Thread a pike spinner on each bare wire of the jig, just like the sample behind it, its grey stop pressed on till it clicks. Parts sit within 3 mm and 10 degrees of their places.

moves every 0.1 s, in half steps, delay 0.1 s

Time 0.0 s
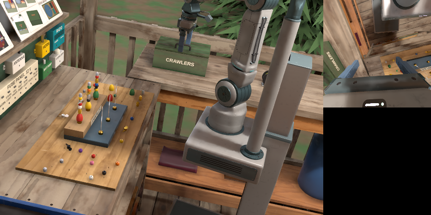C528 R546645663500600500465500406110e597565595

hold
B505500504
B519500513
B533501523
B541501529
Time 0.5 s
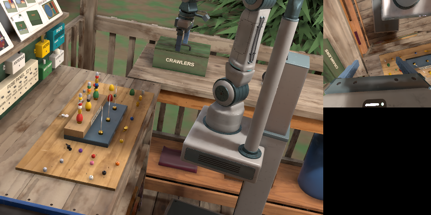C528 R540645663499600500467500406110e594565596

B539501527
B527501518
hold
hold
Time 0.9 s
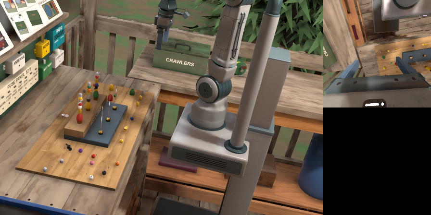C528 R520645663500600500474500403110e579565600

hold
hold
hold
hold
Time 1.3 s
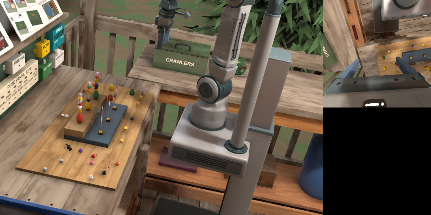C528 R521645663500600500474500404110e579565600

hold
hold
R491510497500500500460
R479522490500500500460
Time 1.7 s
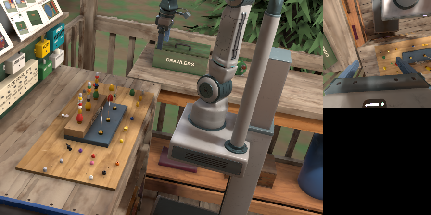C528 R521645663500600500473500404110e579565600

R460538483500496500460
R446552475500490500466
R438562471500486500500
R436564470500482500500
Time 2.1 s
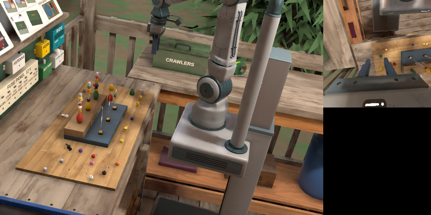C528 R512655659500600500479500402040e575565604

R436566470500480500500
R436566470501480502500
R434566468499480503500
R434564468498482501500
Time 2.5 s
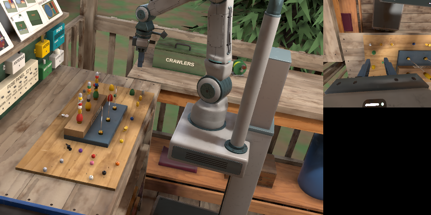C528 R497669652500600501493501400040e563566610

R436564470500482500500
R436566470501480502500
R436568470501480502500
R438566471500482500500
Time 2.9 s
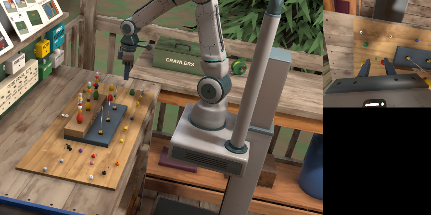C528 R483684645500600500508500400040e548570617

R442562473500486500500
R450556478499490503500
R466542484
R480526491
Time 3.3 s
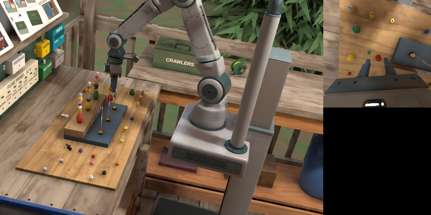C528 R471697640500600500517500402040e533577622

R492512495500500500500
hold
hold
hold
hold
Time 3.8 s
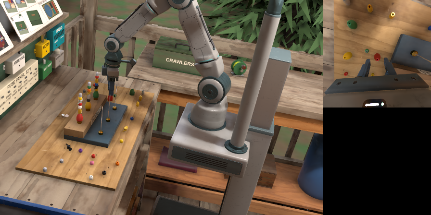C528 R470699639500600500517500402040e530579622

R500518500
R499534498
R499536498
R500526500
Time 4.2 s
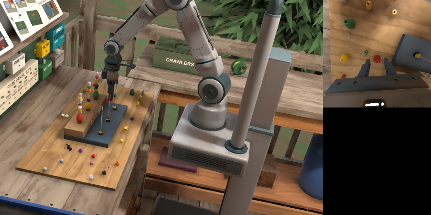C528 R469704639500600500518500402040e527580623

R500516500
R500508500
hold
hold
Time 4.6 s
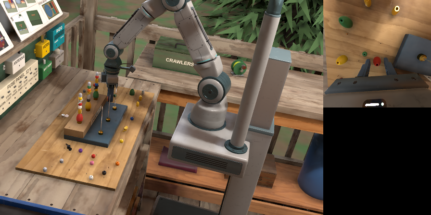C528 R469707639500600500518500402040e525582624

R500500500500500500460
hold
hold
hold
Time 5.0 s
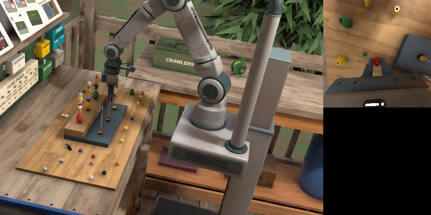C528 R470707639500600500518500402022e525582624

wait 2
R500484500
R501466497
R500440488500502500500
R499418477500506500500
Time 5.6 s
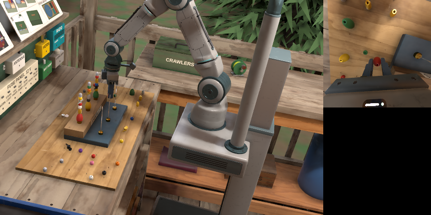C528 R470702638500600500517500402022e527581623

R499410458500510500500
R500416441500512500500
R500428426499512498500
R499438417499514498500
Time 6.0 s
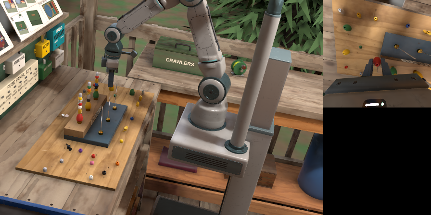C528 R469684628500600500510500400022e538573615

R499448410500514500500
R499458403500514500500
R500468400500512500500
R499476398499512498500
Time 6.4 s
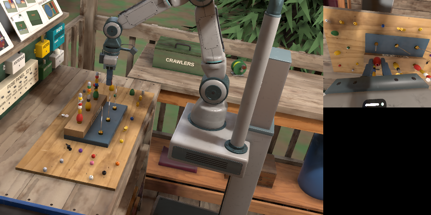C528 R469673608500600500499500400022e545570607

R498482397499514498500
R497486395500514500500
R498490394500514500500
R499496396498512501500
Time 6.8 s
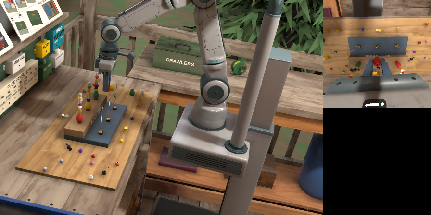C528 R469669585500600501489501401022e545570602

R499502403498508501500
R500506415500506500500
R499508439
R501510464
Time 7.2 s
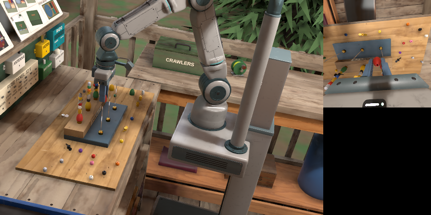C528 R468670565500600501483501402022e541571596

R500506486
hold
R500500500
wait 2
R500504500
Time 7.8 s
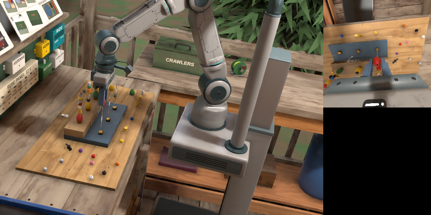C528 R468671561500600500483500402022e539572595

R500508500
R500510500
R500512500
R500518500
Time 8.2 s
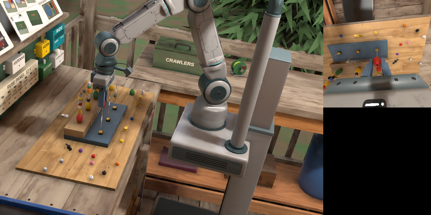C528 R468673561500600500483500402022e539573594

R500526500
R500546500
R501566502
R500574500
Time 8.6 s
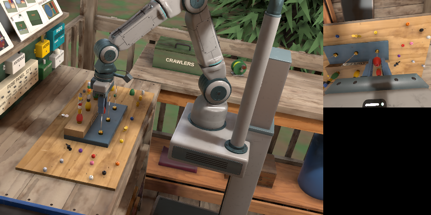C528 R468681561500600501483501402022e535574594

R500568500
R500548500498500501500
R500530500
R501514502
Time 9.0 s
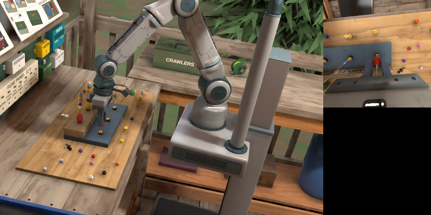C528 R468694561500600500483500402022e528578592

hold
hold
hold
R500500500500500500518
hold
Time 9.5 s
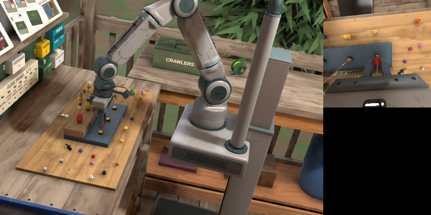C528 R468695561500600500483500402022e527578592

hold
hold
R500496500500500500490
R500484500
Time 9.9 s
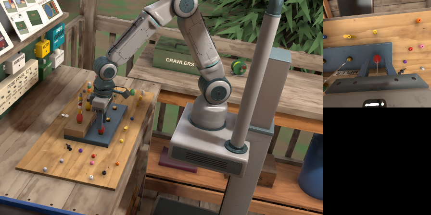C528 R468695561500600500483500402040e527578592

R500464500
R500436500
R501410502
R504396507
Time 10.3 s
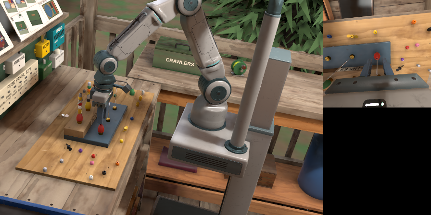C528 R468687561500600500483500401030e532576593

R508400516
R520434546
R534474578
R542510594
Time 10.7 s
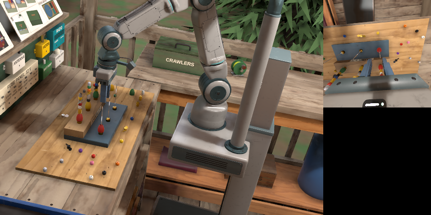C528 R471667566499600500483500402030e544570597

R543532593
R542544592
R542546592
R542548592
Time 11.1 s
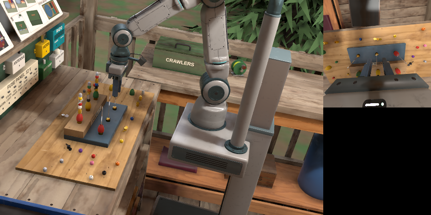C528 R480673587500600500483500401030e553567601

R541548590
R540550591
R541550590
R541552590
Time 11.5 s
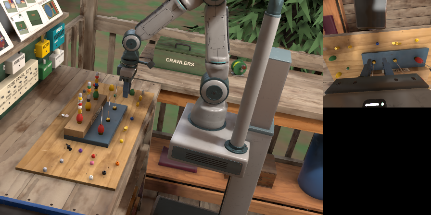C528 R489683607500600499483499401030e555567604

R539550587
R536548582
R533546569
R522538545
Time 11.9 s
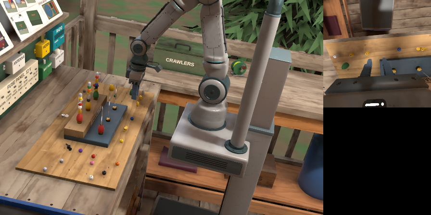C528 R498695626500600499483499401030e552568610

R510526522
R503514508
R501504502
hold
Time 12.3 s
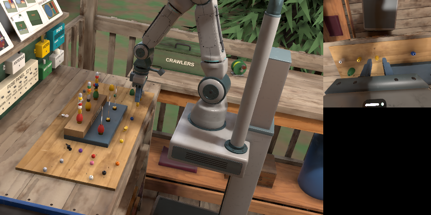C528 R501701632500600500483500401030e547570614

hold
R500516500
R500530500
R500532500
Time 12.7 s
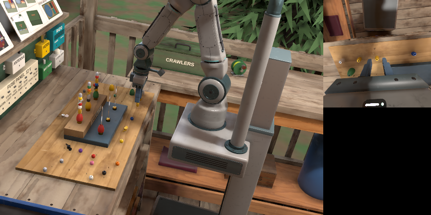C528 R501702632500600500483500401030e546570614

R500522500
R500514500
R498508501
hold
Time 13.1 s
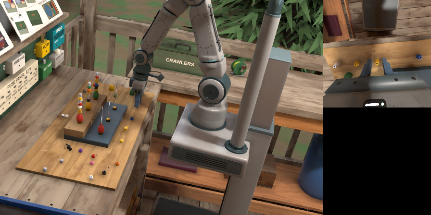C528 R501708632500600500483500401030e541572616

hold
R500500500500500500470
hold
hold
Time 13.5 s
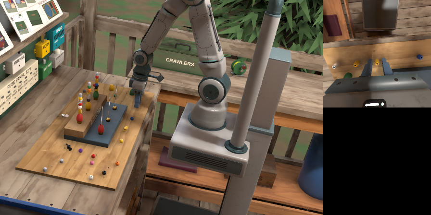C528 R501708632500600500483500401013e541572616

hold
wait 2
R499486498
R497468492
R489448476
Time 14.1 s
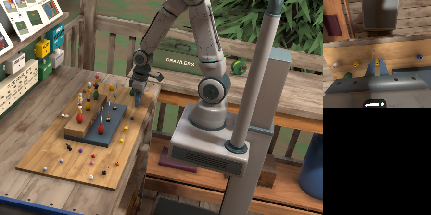C528 R501707632500600500483500402012e542572616

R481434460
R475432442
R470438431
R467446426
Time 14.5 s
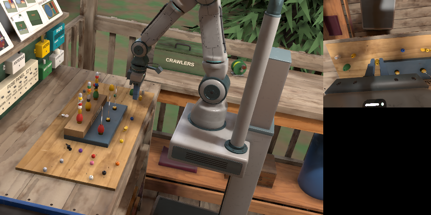C528 R497694624500600500483500402013e552568609

R464450421
R462456420
R461460418
R460464416
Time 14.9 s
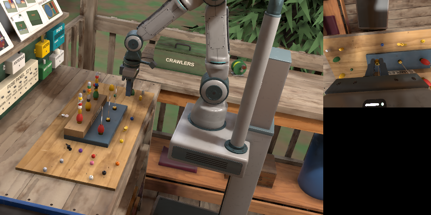C528 R489683607500600500483500402012e556567604

R462466415
R462470415
R461472413
R460476412
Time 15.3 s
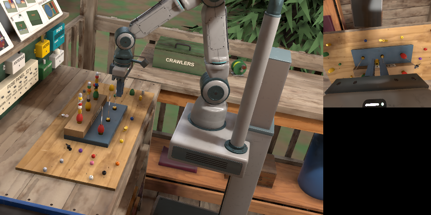C528 R481675588500600500483500402012e553568601

R460478412
R462484420
R466492429
R476500449
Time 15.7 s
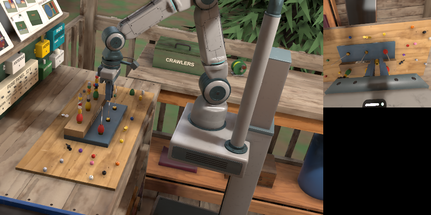C528 R472670569500600500483500402012e544570597

R486506471
R495506489
hold
R500500500
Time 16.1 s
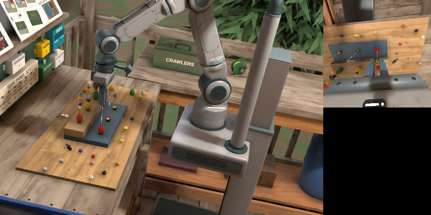C528 R468671561500600500483500402012e539572594

hold
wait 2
R500506500
R500510500
R500512500
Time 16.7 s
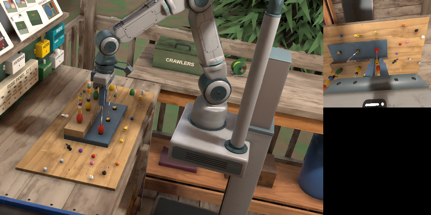C528 R468672561500600500483500402012e539572594

R500512500
R501516502
R501524502
R500542500
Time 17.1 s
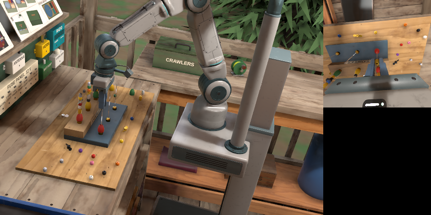C528 R468675561500600500483500402012e538573594

R500558500
R498564501
R501560502
R500544500
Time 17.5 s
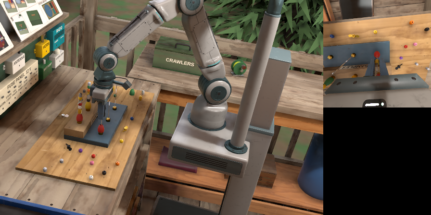C528 R468688562500600500483500402012e532576593

R500526500
R500512500
hold
hold
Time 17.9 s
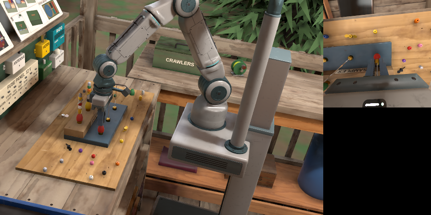C528 R468693561500600500483500402012e529578592

R500500500500500500518
hold
hold
hold
R500496500
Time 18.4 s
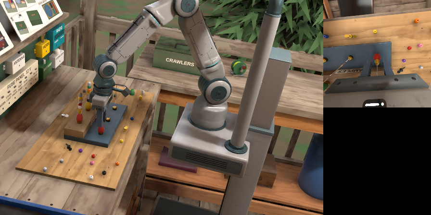C528 R468693561500600500483500402030e528578592

R500484500
R500466500
R503436501
R502410499
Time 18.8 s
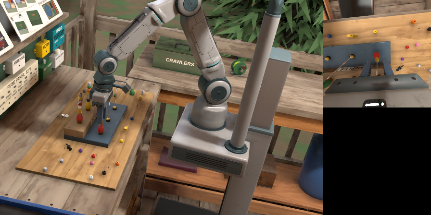C528 R468688561500600500483500402030e530577592

R501396494
R499400484
R500440452
R500486419
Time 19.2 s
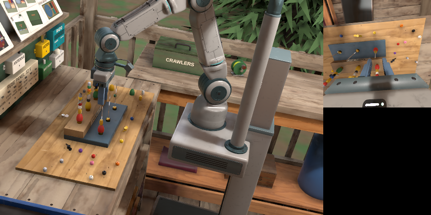C528 R468666559499600500482500402030e540572594

R499528403
R500550405
R501560409
R499564410e449538454
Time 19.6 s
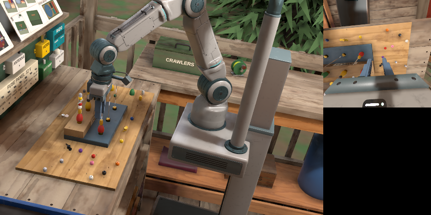C528 R468673538500600500483500402030e534576587

R499566410e450542451
R502564411
R502564411
R501564413
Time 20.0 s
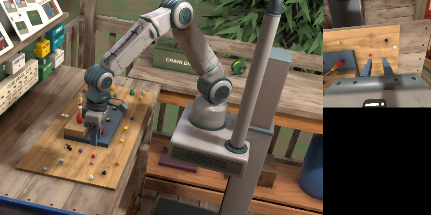C528 R468687518500600500483500402030e523585575

R500562422
R501558431
R500544455
R500530478
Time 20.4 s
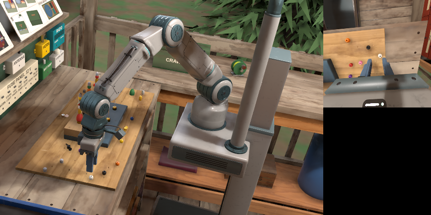C528 R468700502500600500483500402030e517597562

R500514496
hold
hold
hold
hold
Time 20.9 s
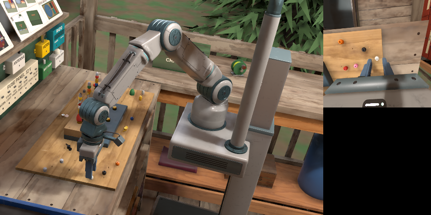C528 R468703501500600500483500402030e515599560

R500512500
R503522501
R503524501
R501518502
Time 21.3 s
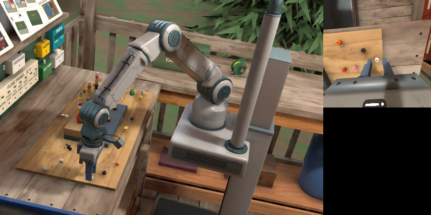C528 R468706501500600500483500402030e515600559

R500512500
R500506500
hold
hold
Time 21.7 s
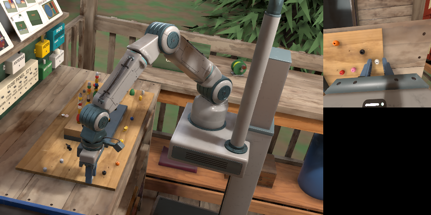C528 R468709501500600500483500402030e514602558

R500500500500500500470
hold
hold
hold
hold
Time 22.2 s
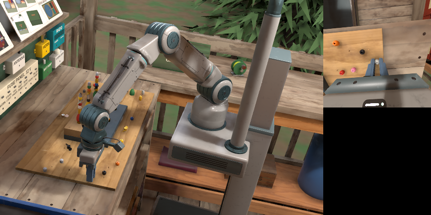C528 R468709501500600500483500402012e514602558

hold
R502486506
R501468516
R501450538
R498440560
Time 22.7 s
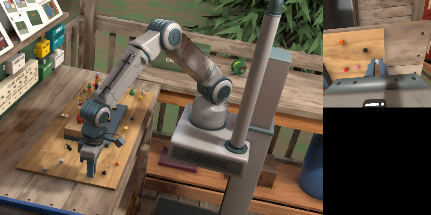C528 R469704503500600500483500401012e515599560

R499436577
R499436584
R500440588
R501444590
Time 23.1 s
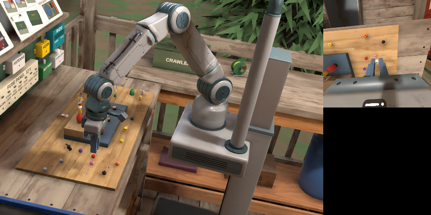C528 R468690520500600499483499402012e521588572

R499446591
R499448591
R500452595
R500456595
